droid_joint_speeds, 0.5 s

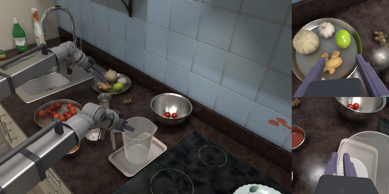R joints -14 74 96 -6 -47 3, 765 -7 100, 69 9 -72, 21 -97 8, 11. L joints 20 174 204 27 -61 -46, 924 386 87, 60 -21 -78, -33 -94 0, 61. Torso joints 651. Camera 297 -535 749, 59 56 -58, 71 -70 4

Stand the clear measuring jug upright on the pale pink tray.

[0.00, -0.001, -0.001, 0.01, 0.00, 0.00, 0.43, -0.03, 0.015, 0.014, 0.05, 0.02, -0.04, 0.24, 0.000]
